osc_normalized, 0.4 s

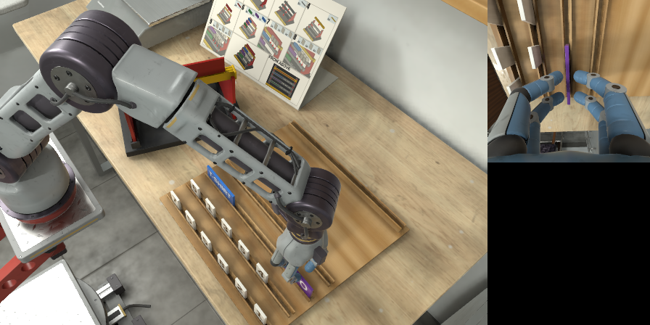R 631 -530 78, 0 0 -100, 100 -3 0, 14, tips 18 -15 146, 18 15 146, -18 15 147, -18 -15 146. Base. Camera 332 -745 900, 36 47 -80, 79 -61 0

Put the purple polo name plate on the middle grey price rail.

[-0.008, 0.016, -0.147, 0.000, 0.000, 0.000, 0.77, 0.000, 0.000, 0.000, 0.000, 0.000, 0.000, 0.000, 0.000, 0.000, 0.000, 0.000, 0.000, 0.000, 0.000, 0.000]
